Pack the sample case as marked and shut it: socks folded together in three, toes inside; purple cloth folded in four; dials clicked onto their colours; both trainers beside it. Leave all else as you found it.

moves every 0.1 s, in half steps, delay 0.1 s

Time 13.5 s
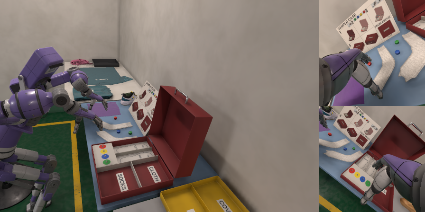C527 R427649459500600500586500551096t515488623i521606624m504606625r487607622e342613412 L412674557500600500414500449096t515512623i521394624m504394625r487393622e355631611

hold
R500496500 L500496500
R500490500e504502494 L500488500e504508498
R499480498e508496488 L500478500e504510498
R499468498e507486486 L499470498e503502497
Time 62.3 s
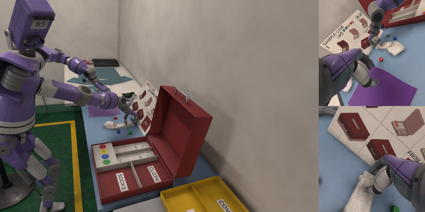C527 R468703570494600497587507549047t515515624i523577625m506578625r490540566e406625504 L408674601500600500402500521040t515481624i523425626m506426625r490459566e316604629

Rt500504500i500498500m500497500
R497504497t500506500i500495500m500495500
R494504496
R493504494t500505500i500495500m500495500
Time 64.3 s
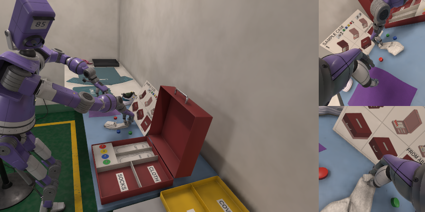C527 R463703567494600496587507549002t515536626i525552626m507553627r490540566e412630492 L408674601500600500402500521040t515481624i523425626m506426625r490459566e316604629

Rt502520493i496490496m499488494r500500497
Rt503527490i495488495m498485493
Rr500500497
R499506498t502526490m496486493r500500497
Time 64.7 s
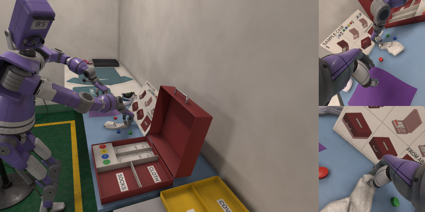C527 R463703567494600496587507549000t515537625i523552626m509552627r490540563e412630492 L408674601500600500402500521040t515481624i523425626m506426625r490459566e316604629

Rr500500497
Rr500500497
R497488499500500500500r500500497
R491464495502498499500e523488467
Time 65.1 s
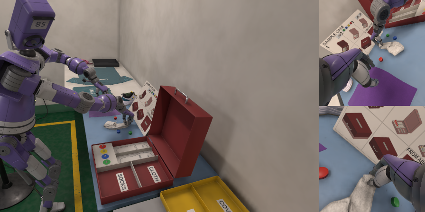C527 R462702567494600496587507550000t515537625i522552626m508552627r490540559e412630492 L408674601500600500402500521040t515481624i523425626m506426625r490459566e316604629

R482448492504498494500r500501498e530486448
R469448489505498485500r500501498
R458460487506498478500
R449472487507496469500i498486494r500501499
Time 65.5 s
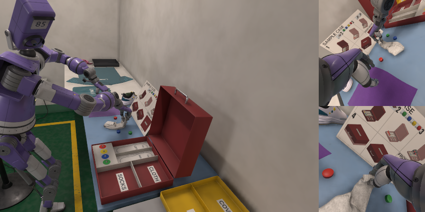C527 R457692565504600500586497551000t515537625i522552626m508552627r490541557e417629480 L408674601500600500402500521040t515481624i523425626m506426625r490459566e316604629

R444484484509498464500
R440490486511498463500m497486492r499501499
R440496486510498461500i496488495
R442504485508496462500e481534480
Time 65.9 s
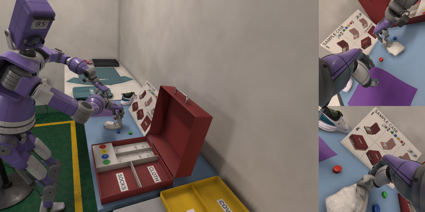C527 R446689562530595507581470551000t515537625i525551626m505552627r489543556e415635471 L408674601500600500402500521040t515481624i523425626m506426625r490459566e316604629

R444510486508496462500e479534487
R444514486510498461500e474536494
R447520487509498464500
R455528491508498468500
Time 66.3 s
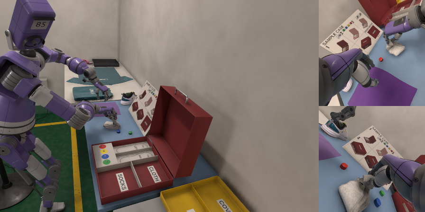C527 R436691559554583514568447550000t515538625i525551626m504552627r489543556e410642469 L408674601500600500402500521040t515481624i523425626m506426625r490459566e316604629

R469526493506500478500
R486514497
hold
R500502500
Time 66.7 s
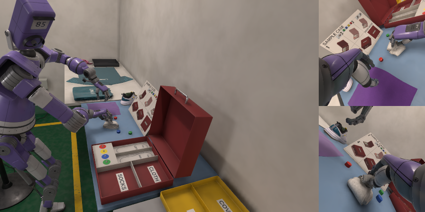C527 R432694559562577516563439549000t515538625i525551626m504552627r489543556e406646470 L408674601500600500402500521040t515481624i523425626m506426625r490459566e316604629

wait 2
R497500499t503524490i495488495m501487493
R497498499t502511496i498500499m502499497r501500502
R495498498t500486500i501521502m502520500r501498506
R493496499t500468500i500531500m500530499r500499507
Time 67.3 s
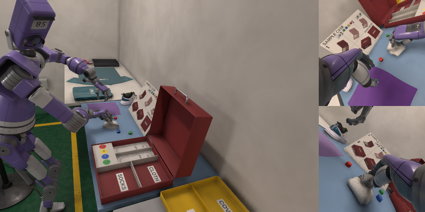C527 R431694559562577516563439549001t515539625i525554626m507554626r490542557e406646470 L408674601500600500402500521040t515481624i523425626m506426625r490459566e316604629

R488482496498500505500t499464500i500528499m499533499r500499506
R483466496496500512500t500478499i498520498m499520499r500499505
R485460495497502519500t500492499i499509499e517482495
R490466498496506521500
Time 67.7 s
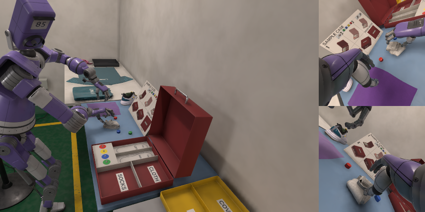C527 R428689558557581515566444549069t515505625i524587626m506589625r490540565e408645468 L408674601500600500402500521040t515481624i523425626m506426625r490459566e316604629

R500474500497512525500
R505484502500520530500
R508490503500522532500
R510494502500522530500
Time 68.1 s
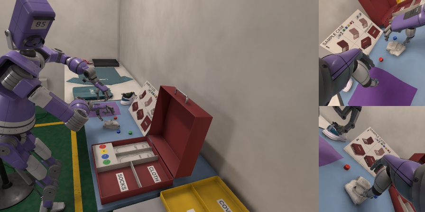C527 R428685558542591509581459542071t515504624i524589626m506590625r490540566e409644470 L408674601500600500402500521040t515481624i523425626m506426625r490459566e316604629

R510494504500522530500
R512492504500522530500e501494523
R512492504500522532500e503492523
R512492502499520529500
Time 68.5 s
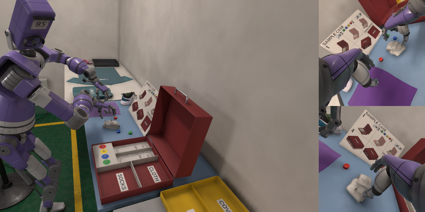C527 R429684558521598504593479528071t515504624i524589626m506590625r490540566e409643475 L408674601500600500402500521040t515481624i523425626m506426625r490459566e316604629

R506496500500514520500
hold
R500500500
hold
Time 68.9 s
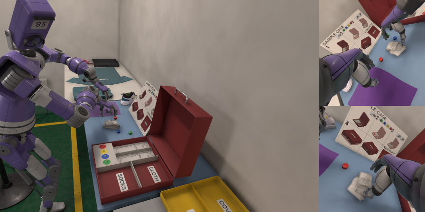C527 R430683558510600502597490521071t515504624i524589626m506590625r490540566e408643476 L408674601500600500402500521040t515481624i523425626m506426625r490459566e316604629

hold
hold
R497524499t500497500i500504500m500504500
R492548497
R492562497
